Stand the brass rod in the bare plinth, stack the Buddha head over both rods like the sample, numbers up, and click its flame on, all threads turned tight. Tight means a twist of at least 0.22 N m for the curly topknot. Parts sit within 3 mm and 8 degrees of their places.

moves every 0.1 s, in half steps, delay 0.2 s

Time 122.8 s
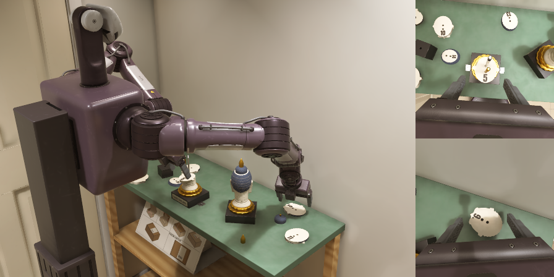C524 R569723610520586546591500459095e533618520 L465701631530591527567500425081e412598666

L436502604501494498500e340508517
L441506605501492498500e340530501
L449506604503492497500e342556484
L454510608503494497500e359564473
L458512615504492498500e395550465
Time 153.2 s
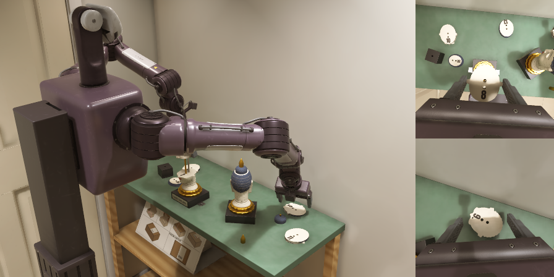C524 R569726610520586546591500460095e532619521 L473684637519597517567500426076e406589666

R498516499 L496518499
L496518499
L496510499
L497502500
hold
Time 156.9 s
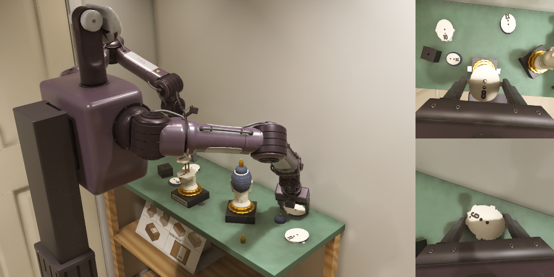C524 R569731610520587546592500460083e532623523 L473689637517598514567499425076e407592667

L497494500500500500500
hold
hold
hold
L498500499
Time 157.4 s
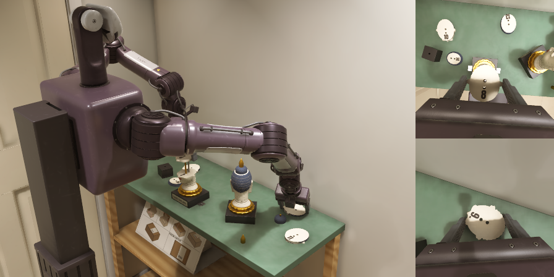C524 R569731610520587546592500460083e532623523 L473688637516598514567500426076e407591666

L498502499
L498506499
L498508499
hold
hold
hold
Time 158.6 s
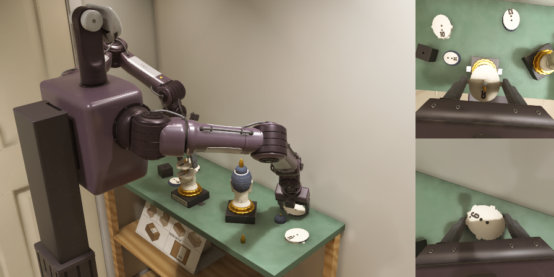C524 R569731610520587546592500460083e532623523 L473697637516598514567500426076e410596666

L497512500
hold
hold
L498498499500498500513
hold
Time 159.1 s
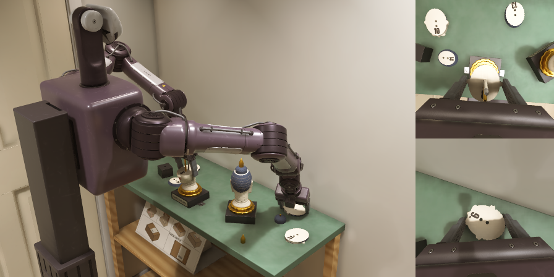C524 R569731610520587546592500460083e532623523 L473703637516598514567500426076e411599666

hold
hold
R498494499 L496496499
R497476500500498500500 L488482492
R494452500500494500500 L478462483
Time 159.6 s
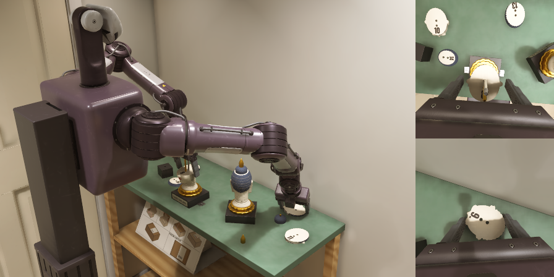C524 R569731610520587546592500460083e532623523 L473703637516598515568500426089e412599666

R487426502500488500500 L462446477501500498500
R479406503500480500500e506440484 L445438481503500497500
R469390508500470500500e503434481 L422444504504498495500
R461384511500462500500e500438479 L406460532505496494500
R456382514500460500500e496440486 L422488568508496491500
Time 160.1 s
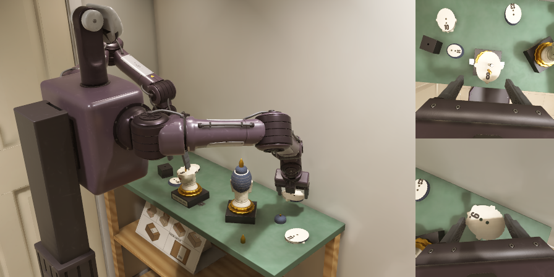C524 R567713611514587548596500472083e533614518 L464691633517597516568500426089e405593667

R454382513500458500500 L455514594511496491500
R454382513499458502500 L497536604511494491500
R451386513499456502500 L530550603511496491500
R435398517499452502500 L545556600509496492500e495542506
R415414521499448502500 L551556600509496492500e518540507
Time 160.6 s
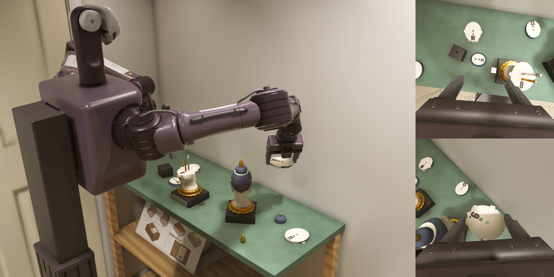C524 R555681614495587550600500510083e532597512 L452693655525594524571500429089e377597671

R394444527500448500500 L551556597509496492500e530528505
R380474531500450500500 L552554596508496491500e537524503
R377502531500454500500 L550552591508496491500e544528504
R379518530502456501500 L550550586508498491500e541536501
R380526528500458503500 L541548565507498492500e536542502
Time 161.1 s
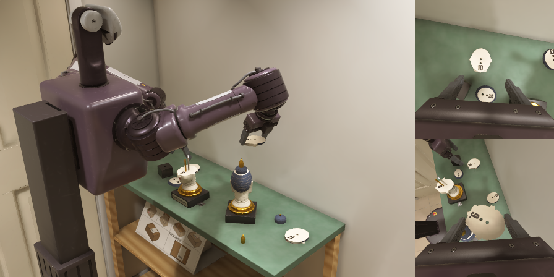C524 R528666622474587542584500554083e529586518 L466709682530590533574500432089e381606673

R382526529500460500500 L528544541505498494500e530538499
R380524528500460500500 L517538520
R380524528502460501500 L508532507
R387524526502462501500 L503518497
R395522523500464500500
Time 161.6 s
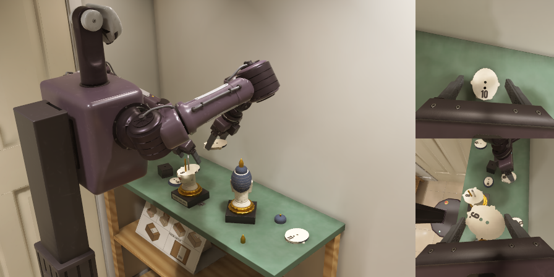C524 R496673631459587528556500583083e525586535 L474722696533587537575500434089e389615673

R419522517500472500500
R443522511502480501500
R469524505502488501500
R487526499
R496516499
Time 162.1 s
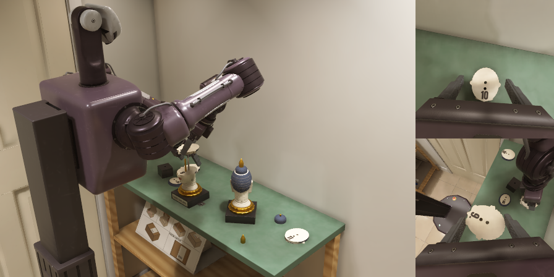C524 R473680637452586516532500595083e518589552 L474723696533587537575500433089e390617672

hold
L500498497
hold
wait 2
R502498494 L501498496
hold
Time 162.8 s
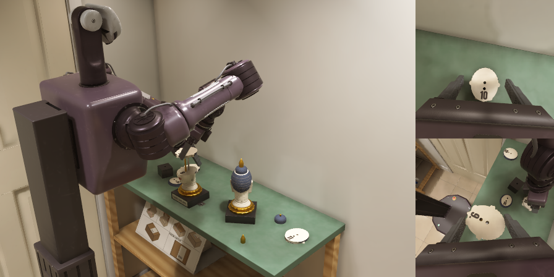C524 R472683637452586515531500595083e517591555 L474723696533587537575500433089e390617672

hold
hold
R500502497500498500500 L500514497
R500506494 L500530497
R500512494 L500536497
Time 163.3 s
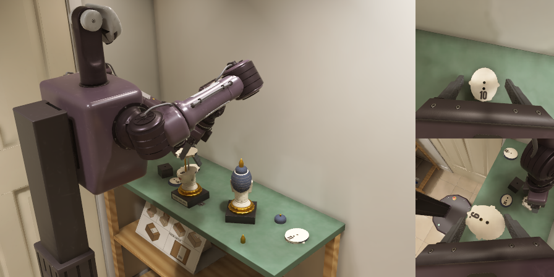C524 R472683637452586515531500595083e517591554 L474724696533587537575500433089e390617672

R500514497 L500528497
R500518497 L500516494
R498518496
R498510496
R501502496501500498500
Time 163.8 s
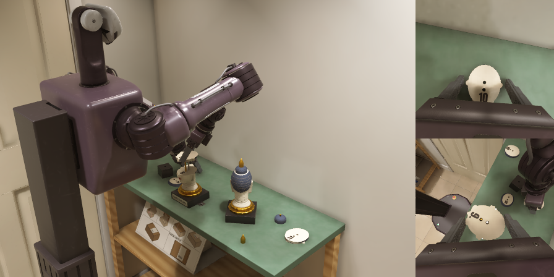C524 R472688636452586515530501595083e517593555 L474731696533587537575500433089e393621672

hold
hold
R500514497 L498498499500500500495
R500532497
R500544497
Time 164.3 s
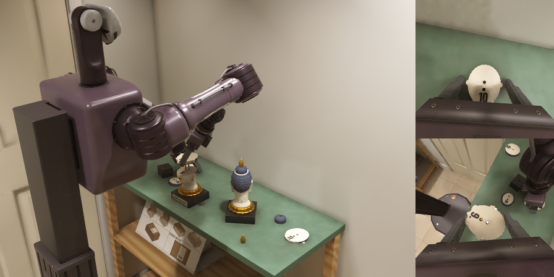C524 R472689636452587515530500595083e517593556 L474731696533587537575500433089e393621672

R501544498
R500534497
R500522497 L500498497501500498495
hold
R498502496 L498498496500500500495
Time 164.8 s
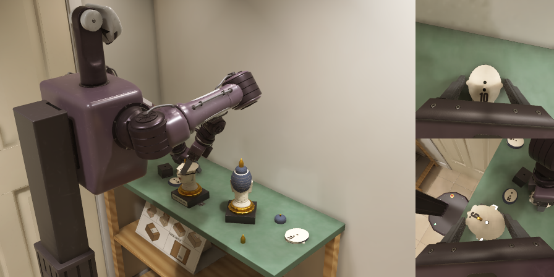C524 R472700636452587515530500595083e517599558 L474731696533587537575500434079e393621672

hold
hold
R500500497500500500514 L501498498500500500493
hold
hold
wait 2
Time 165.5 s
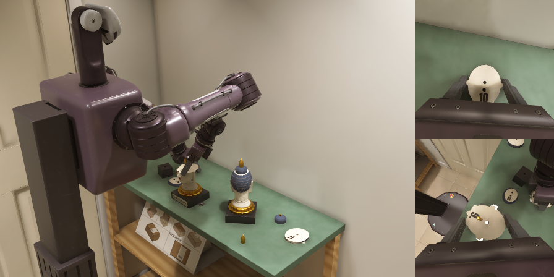C524 R472700636452587515530500595083e517600559 L474731696533587537575500434077e393621672

hold
R500494497 L500494497
R505474494 L500478497
R511452494 L500456494
R516428490 L500432482502502501500
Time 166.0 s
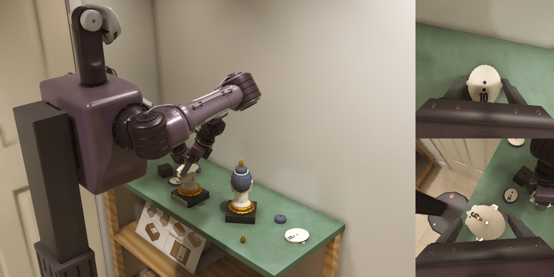C524 R472700636452587515530500595097e517600559 L474731696533587537575500433077e393621672

R521416482500504500500 L498418466
R526428451500516500500 L499410446500504500500e482458503
R531452421500528500497 L501408429500504500500
R537474397499540502500e544484379 L500408421500504500500
R537490384499546502500e539492361 L501408419500504500500
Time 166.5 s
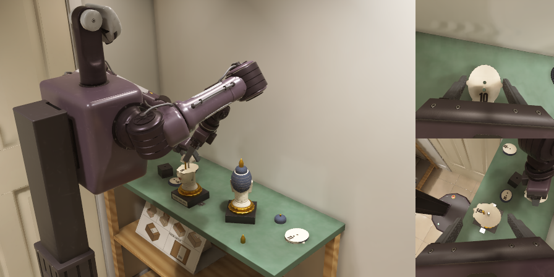C524 R477683632454587518536500593097e521590548 L474713689534587536573500432077e386612673

R537496378500548500500 L500410421500504503500
R538498380500548500497 L500414418500504503500
R550506385499552502500 L500422412500504500500e532460494
R562514395499554502500 L501432405500504500500
R579528412498556499500e472570367 L500456399499504502500
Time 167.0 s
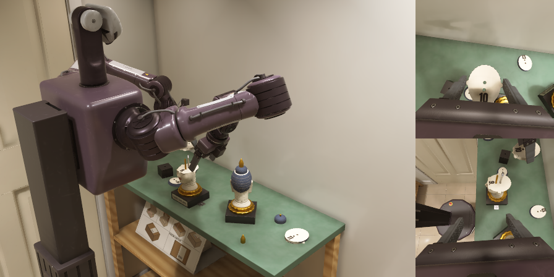C524 R488679601465586536572499570091e530589508 L474689667536587535570500429077e386603672

R599544432498556499500e467582392 L500480399499504502500e577454479
R612556454497554500500e473566431 L500500418500504500500e575450472
R617560469497552500497 L500512442e558462476
R615562481498550499500 L498522466499502502500e539488486
R615562486500548497500 L495524485
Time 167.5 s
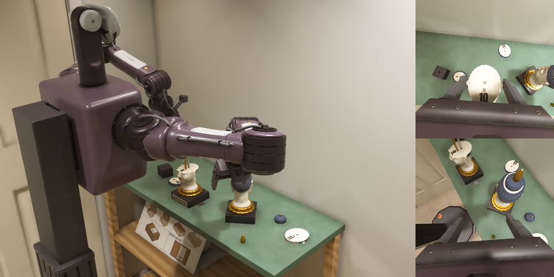C524 R512688579488586549597500524091e522607474 L475679642537586534567500426077e402590668

R614562485498548499500 L494516495
R614560485500550500500
R612558484501548498500e516520527 Le499502502
R607558484500544497500
R583554487500536497500
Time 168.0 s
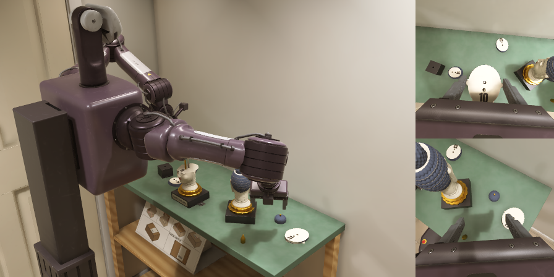C524 R544706575511587548597501477088e523611475 L474683637537587533567500426077e408590665

R556546493501526498500
R530540497500514500500
R510534501500506500500
R502520501
hold
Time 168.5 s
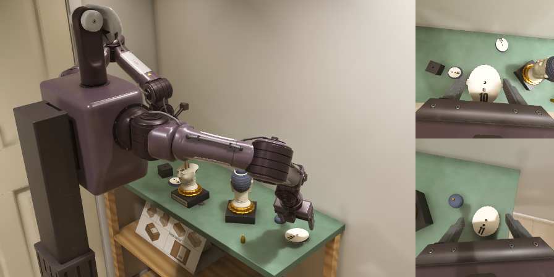C524 R565721571524587543586501450088e527616483 L475683637537587533567500426077e408590666

hold
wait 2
R496498502
R495496503 L496500502
R495496503 L495500503
hold
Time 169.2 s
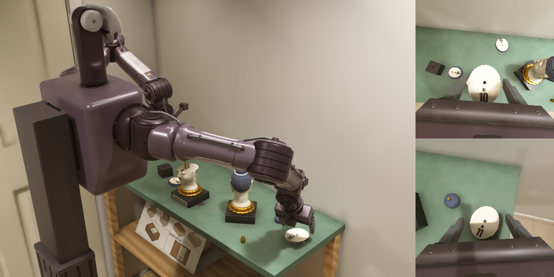C524 R565724571525587543586501449088e527617484 L475683637537587533567500426077e408590665

hold
hold
R497516500 L498500499
R496532502 L498504499
R496534502 L497512500
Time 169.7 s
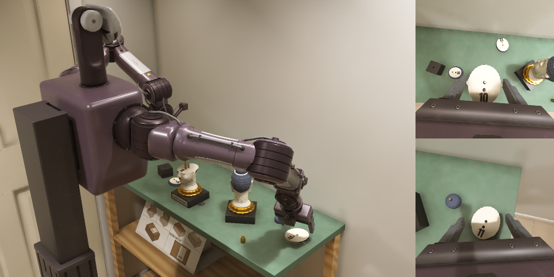C524 R565723572525587543586501449088e527617484 L474683638537587533567500426077e407590666

R500528500 L497516500
R497516500 L497518500
L496518499
L496510499
hold
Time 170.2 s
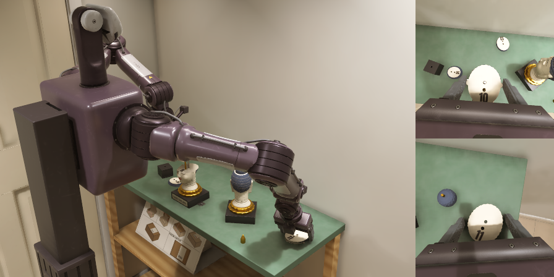C524 R565731572525587543586500449088e528620488 L474687638537587533567500426077e408592666

hold
R499498502501500498493 L497514500
L497528500
L497534500
L497534500
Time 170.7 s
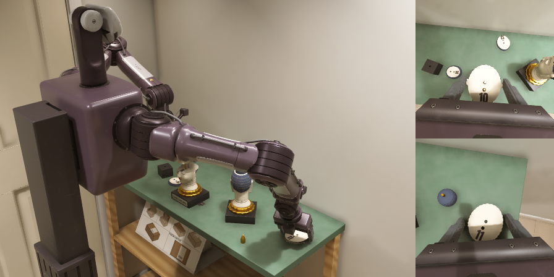C524 R565731572525587543586500449088e528620488 L474690638537587533567500426077e409594666

R497498500500500500493 L497526500
L496518499
R496498499500500500493
L497502500
hold
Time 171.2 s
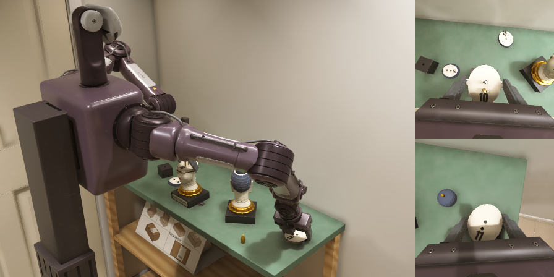C524 R565731572525586543586500449074e528620488 L474698638537587533567500426077e411599666

hold
L496498499500500500512
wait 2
L497500500
hold
L497498500
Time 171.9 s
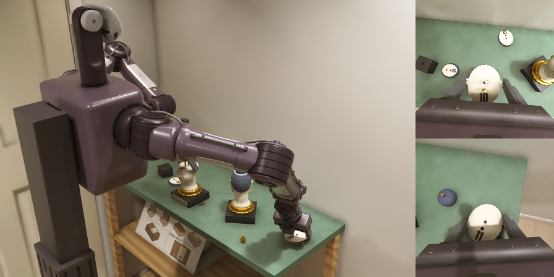C524 R565731572525586543586500449074e528620488 L474698638537587533567500426077e411599667

R497494500 L496494499
R497474500 L487478491e500484497
R496448499500498500500 L475460483e495472496
R485424487 L461442484497500503500e470464503
R471406475500498500500 L449432498492502509500e437456509
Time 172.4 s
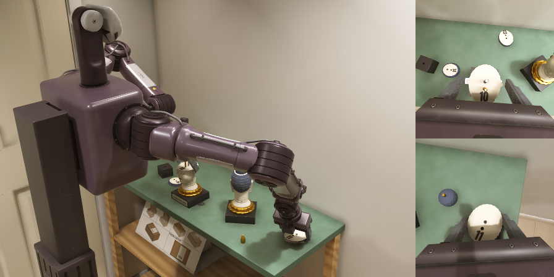C524 R565729572525587543586500449074e528620487 L473696637537587533567500426089e411598666

R456396465500496500500 L439442540483506522500e382464519
R445392457 L432458581473512534500e351486519
R440394456497496500500 L428474601470514535500e365506509
R440394459497494500500 L424488603474514530497e399516500
R435396468499494502500 L422512599483512522497e423526497
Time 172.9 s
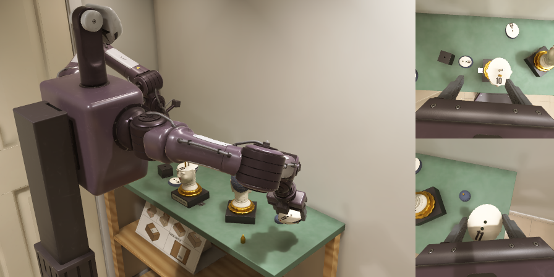C524 R556704564524586544587500451074e518613468 L460682644524595521563501422089e387589669

R428404482502494501500 L421536593491512513500e432536496
R415424519500494500500 L420552589498512506500e430538492
R407446555499494502500 L418560585502512501500e431548488
R409474583499494502500 L422564583507512492500e416566477
R416494599499494502500 L420568579509512484500e401570461
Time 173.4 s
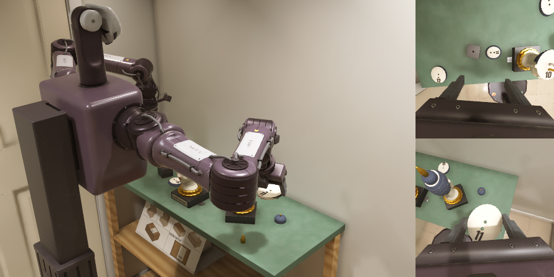C524 R537678559522586545590500456074e506613455 L439687670508600504553499415086e363597668

R419504602500494500500 L416566575513512476500
R418504601 L418562569516512472500
R419502599502496501500e555462662 L418560564518512468500
R420502600502494501500e534464665 L423558561517510465500e436514439
R422504602500494500500 L440554548515508471500e469494468
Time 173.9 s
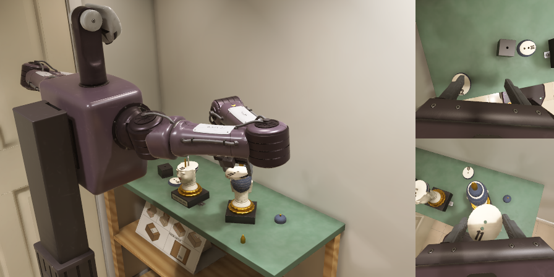C524 R514676585520587545592500460074e528604486 L417706692524596510543499410086e336614655

R423506600500494500500 L460548534510506479500e495488496
R423506600 L481540518505504488500e511488515
R423504597503496500500 L493534505504502495500
R424502593503494500500 L500518497
R428504589500494500500 L501502496501500498500
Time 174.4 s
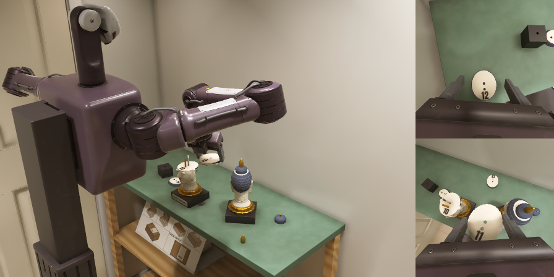C524 R493678614518587546593500464074e530597530 L402721704546587517536499407086e328614648

R440506572500496500500
R456510554 L498498496
R475518531503498500500
R489522512
R497516500
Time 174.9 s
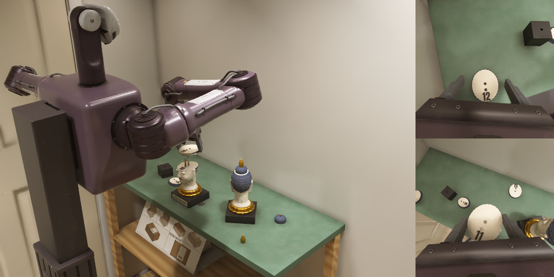C524 R475680637516587546595500467074e518599557 L402723704547587518536500407086e329614649

hold
hold
hold
hold
hold
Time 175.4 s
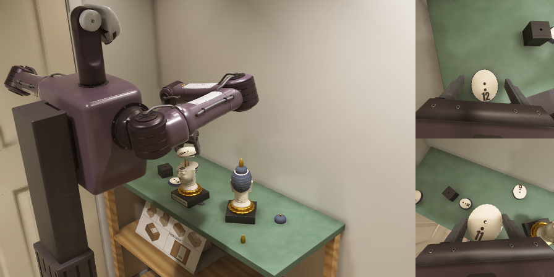C524 R474683639516587547595500468074e517601559 L402723704547587518536500407086e329614649

R502498494 L504496495
R504498493
hold
L500498497
hold
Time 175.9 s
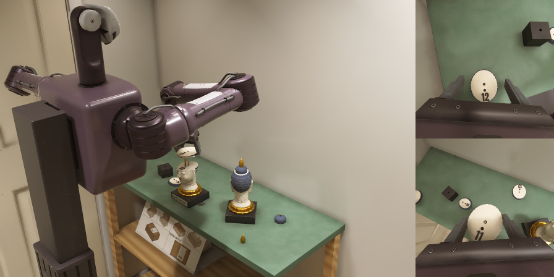C524 R475683638516587547595500468074e517601559 L402723704547587518536500407086e329614649

hold
R500500497 L500512497
R500504497 L500528497
R498510499 L500534497
R498514499 L503530497
R498516496 L501518496
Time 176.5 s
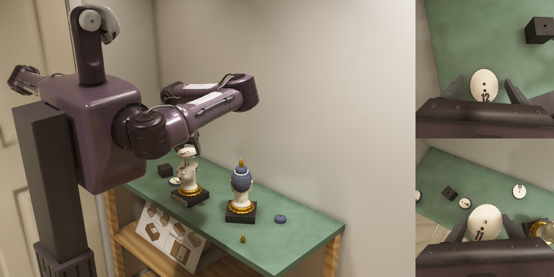C524 R475684638516587547595500468074e517601559 L402728704547587518536500407086e331614651

R500518494 L498504496
R501512496 L498498496
R500504497
hold
hold
